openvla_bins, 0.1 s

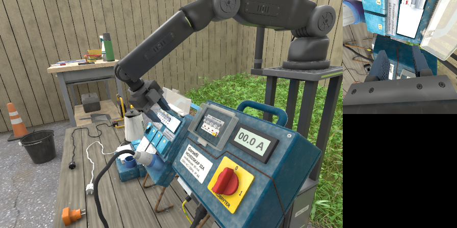R -38 -4 644, 55 69 47, 56 -72 41, 46. Camera 654, -7 -94 -35

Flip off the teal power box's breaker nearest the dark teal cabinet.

124 125 141 137 135 134 124
